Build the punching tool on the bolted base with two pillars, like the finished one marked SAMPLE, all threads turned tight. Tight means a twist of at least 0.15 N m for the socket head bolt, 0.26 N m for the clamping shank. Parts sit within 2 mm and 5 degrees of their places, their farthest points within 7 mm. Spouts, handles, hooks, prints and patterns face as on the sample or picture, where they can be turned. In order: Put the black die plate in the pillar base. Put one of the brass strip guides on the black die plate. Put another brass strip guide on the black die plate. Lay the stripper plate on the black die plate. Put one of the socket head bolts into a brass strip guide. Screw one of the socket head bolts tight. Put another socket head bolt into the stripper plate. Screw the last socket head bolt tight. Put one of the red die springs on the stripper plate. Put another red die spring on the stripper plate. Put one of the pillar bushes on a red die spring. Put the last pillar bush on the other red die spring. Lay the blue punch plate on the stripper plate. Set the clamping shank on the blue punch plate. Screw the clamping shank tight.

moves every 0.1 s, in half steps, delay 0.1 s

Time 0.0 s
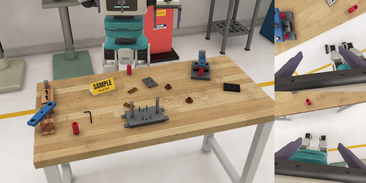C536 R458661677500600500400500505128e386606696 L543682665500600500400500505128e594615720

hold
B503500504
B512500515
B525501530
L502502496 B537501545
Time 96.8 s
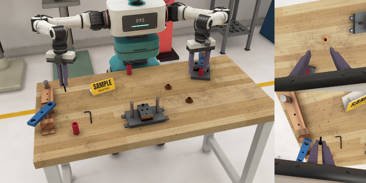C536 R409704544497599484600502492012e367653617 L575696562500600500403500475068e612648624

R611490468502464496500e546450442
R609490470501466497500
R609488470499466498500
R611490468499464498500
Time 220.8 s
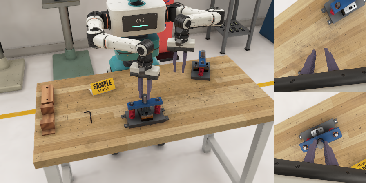C536 R507709525499600500409499541025e449652571 L551697564500600500401500514031e603646616

R500500500500610500500
R499500498500608500500
R500500500499608498500
R498500501499610498500
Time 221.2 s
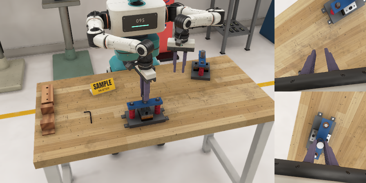C536 R507709525499600500467500594025e449652571 L551697564500600500401500514031e603646616

R498500501500610500500
R500500500502610499500
R498500501500610500500
R498500501500608500500
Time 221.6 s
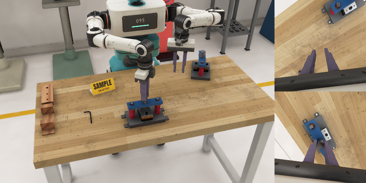C536 R507709525500600500547500588025e449652571 L551697564500600500401500514031e603646616

R498500501500608500500
R498500501500610500500e500488500
R498500501500610500500
R500500500500610500500
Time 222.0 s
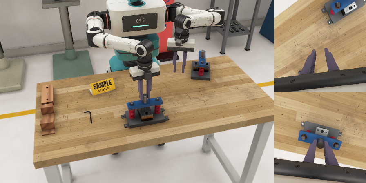C536 R507709525500600500597500526025e449651571 L551697564500600500401500514031e603646616

R500500500500610500500
R501500502500610500500
R501500502500608500500
R501500502500608500500
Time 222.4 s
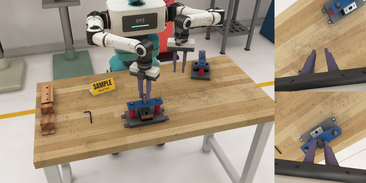C536 R507709525500600500585500447025e448650571 L551697564500600500401500514031e603646616

R500500500500610500500
R500500500500610500500
R500500500500612500500
R497500499500610500500
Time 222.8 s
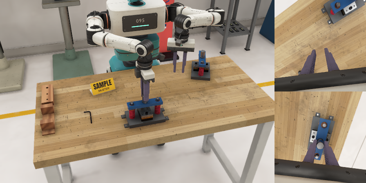C536 R507709525500600500532500405025e449649572 L551697564500600500401500514031e603646616

R496500501500574500500
hold
R497500502500514500500
hold
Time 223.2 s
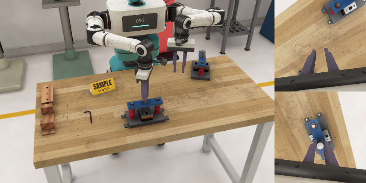C536 R507709525500600500475500403025e448649572 L551697564500600500401500514031e603646616

hold
R497500502500506500510
hold
hold
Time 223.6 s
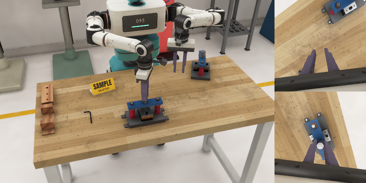C536 R507709525500600499474500404026e448649572 L551697564500600500401500514031e603646616

R499500498500506500500
hold
hold
hold
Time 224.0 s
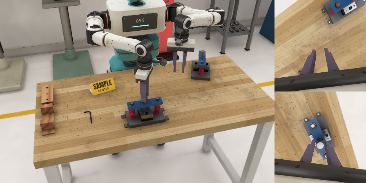C536 R507709525500600500471500404035e448649572 L551697564500600500401500514031e603646616

R500496500
R500488500
R496466501500498500500
R487448499500494500540
R468436492500486500540
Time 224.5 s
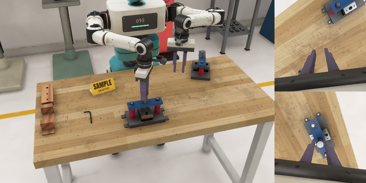C536 R506706525500600500471500404035e448647572 L551697564500600500401500514031e603646616

R448432486500478500540
R429438482500472500540
R419446481500468500540
R427456483500470500540
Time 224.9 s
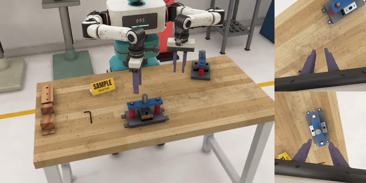C536 R496692522500600500486500401071e442641573 L551697564500600500401500514031e603646616

R441468486501476502538
R463482491501484502500
R483492496
R494496499500498500500
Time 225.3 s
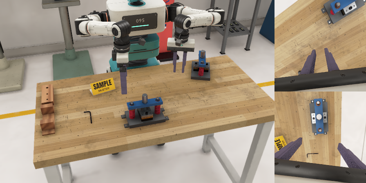C536 R483685519501600500504500400128e436638574 L551697564500600500401500514031e603646616

hold
hold
hold
hold
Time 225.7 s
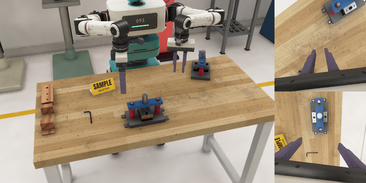C536 R482684519501600500505500400128e435638574 L551697564500600500401500514031e603646616

hold
hold
hold
hold
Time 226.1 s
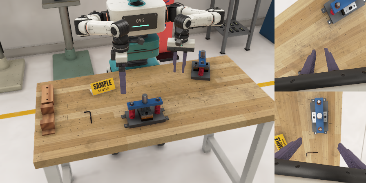C536 R482684519501600500505500400128e435638574 L551697564500600500401500514031e603646616

hold
hold
hold
hold
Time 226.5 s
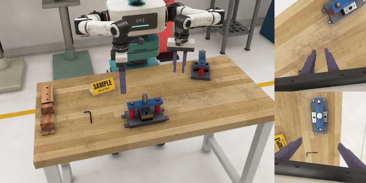C536 R482684519501600500505500400128e435638574 L551697564500600500401500514031e603646616

done
